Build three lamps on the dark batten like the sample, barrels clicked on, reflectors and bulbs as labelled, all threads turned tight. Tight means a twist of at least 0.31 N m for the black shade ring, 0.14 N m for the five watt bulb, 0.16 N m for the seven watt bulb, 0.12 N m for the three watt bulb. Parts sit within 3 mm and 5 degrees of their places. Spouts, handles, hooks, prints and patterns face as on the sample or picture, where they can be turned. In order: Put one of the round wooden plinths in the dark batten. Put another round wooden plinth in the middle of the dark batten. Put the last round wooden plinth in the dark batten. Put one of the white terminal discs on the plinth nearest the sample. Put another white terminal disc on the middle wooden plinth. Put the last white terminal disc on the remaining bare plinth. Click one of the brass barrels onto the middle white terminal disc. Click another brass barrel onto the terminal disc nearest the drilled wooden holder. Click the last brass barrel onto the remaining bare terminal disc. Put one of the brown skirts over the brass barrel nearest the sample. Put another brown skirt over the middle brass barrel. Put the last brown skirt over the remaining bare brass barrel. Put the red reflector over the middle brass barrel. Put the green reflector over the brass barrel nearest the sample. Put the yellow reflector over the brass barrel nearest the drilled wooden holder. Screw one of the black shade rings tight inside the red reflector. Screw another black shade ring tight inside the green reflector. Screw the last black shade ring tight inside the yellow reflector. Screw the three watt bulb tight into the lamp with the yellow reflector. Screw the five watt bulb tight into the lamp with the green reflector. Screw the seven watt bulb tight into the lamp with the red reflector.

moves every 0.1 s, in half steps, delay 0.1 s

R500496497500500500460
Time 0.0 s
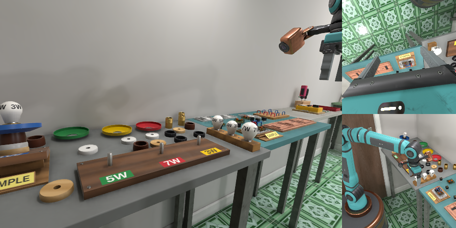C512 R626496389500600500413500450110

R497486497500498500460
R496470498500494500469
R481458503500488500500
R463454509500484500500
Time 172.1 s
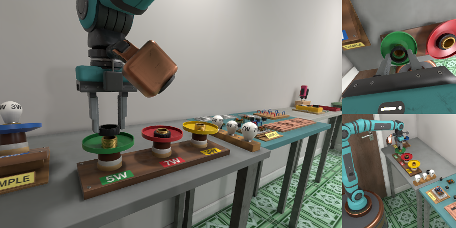C512 R468530342500600500581500558044

hold
R501506499
R503514497
R502522496
R503524497501500501500
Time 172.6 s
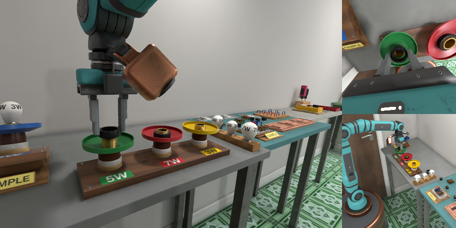C512 R468533342500600500581500558044

R501522499
R501520499501508501500
R501512499500546500500
R501504499500588500500
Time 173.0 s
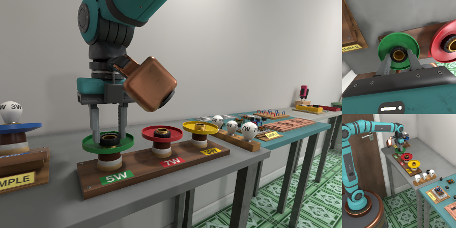C512 R468536342500600500585500552044

R501502499500620500500
R501502499500630500500
R501502499500634500500
R503502500500634500500
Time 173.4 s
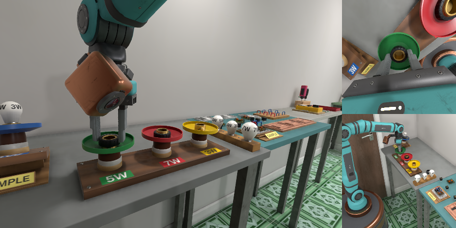C512 R468536342500600500598500480044

R503502500500634500500
R503502500500634500500
R503502500500634500500
R503502500500634500500
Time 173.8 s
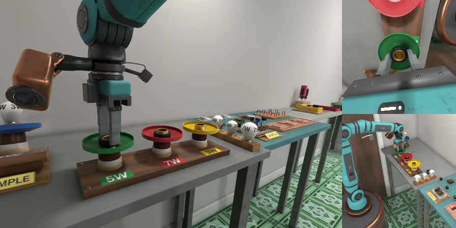C512 R468536342500600500553500415044

R503502500501634501500
R503502500501634501500
R503502500501634501500
R504502499500634500500
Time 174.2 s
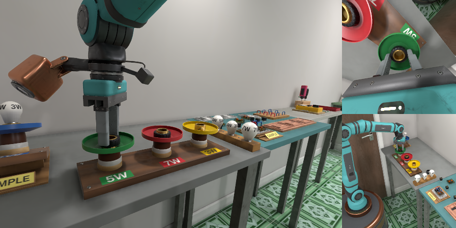C512 R468536342500600500475500403044

R504502499500634500500
R504502499500634500500
R503502497500632500500
R503502497500632500500
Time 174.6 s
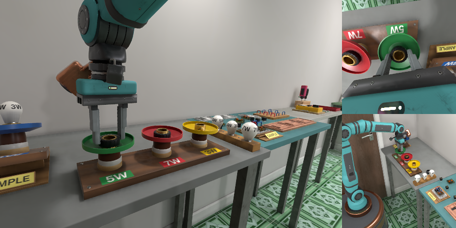C512 R468536342500600500412500452044

R503502497500634500500
R503502497500634500500
R503502497500634500500
R503502497500634500500
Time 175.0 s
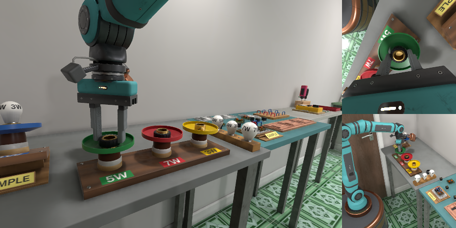C512 R468536342500600500405500530044

R501502499500634500500
R501502499500634500500
R501502499500634500500
R501502499500634500500
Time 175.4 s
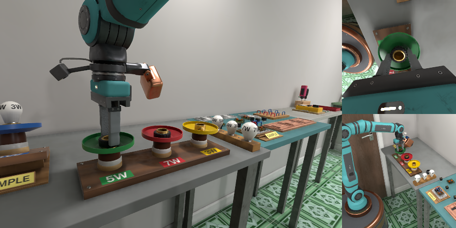C512 R468537342500600500447500585044

R501502499500634500500
R501502499500634500500
R501502499500618500500
R501502499500586500500
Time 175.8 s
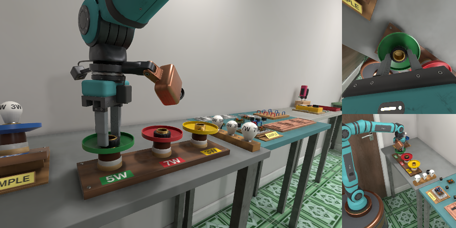C512 R468537342500600500534500594044

R501502499500550500510
R501500499500524500500
R501498499
hold
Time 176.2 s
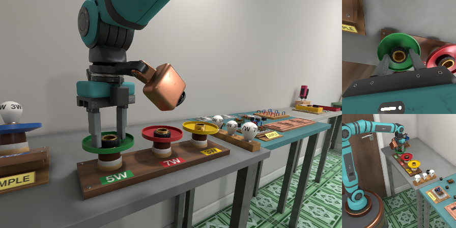C512 R468537342500600500554500584054

hold
hold
R501498499500454500500
R501498499500408500500
R501498501500374500500
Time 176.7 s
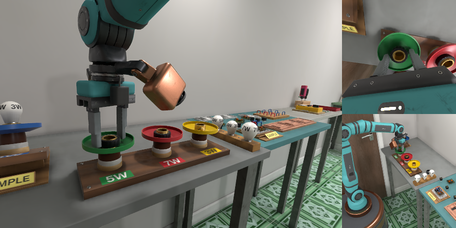C512 R468537342500600500550500586054

R501496501500368500500
R500496500500366500500
R501496499500366500500
R501498499501366501500
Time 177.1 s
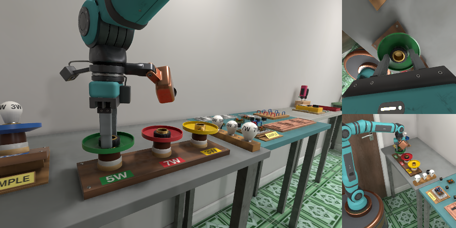C512 R468537342500600500464501593054

R501498499501368501500
R501498499501368501500
R501496499501368501500
R501496499500366500500
